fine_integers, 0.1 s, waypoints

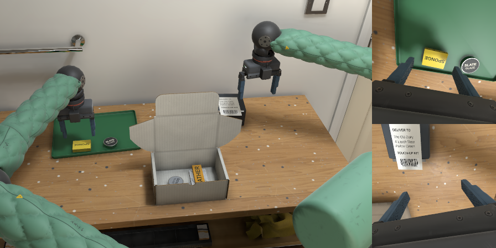R 776 -151 186, 0 0 -100, 0 -100 0, 110. L 858 446 68, 0 0 -100, -13 -99 0, 82. Base. Camera -259 436 952, 75 -24 -62, -29 -96 3
77562,-15107,18576,31389,-5,-38,11000,85768,44590,6763,31342,-2057,-33,8157,0,0,0

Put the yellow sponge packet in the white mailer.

77558,-15091,18579,31398,-4,-24,11000,85744,44511,5148,31343,-2054,-32,8157,0,1,2
